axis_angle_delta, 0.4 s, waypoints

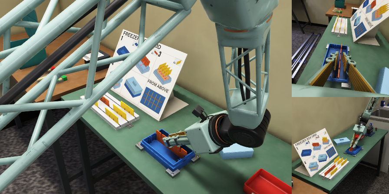R 815 235 56, -1 75 -66, 100 1 0, 18. Base. Camera 295 -253 688, 54 65 -54, 77 -64 0

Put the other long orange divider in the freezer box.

position: 0.0 0.8 3.2; rotation: 0.08 0.92 -0.38 0.1
base: 0.0 0.0 0.0
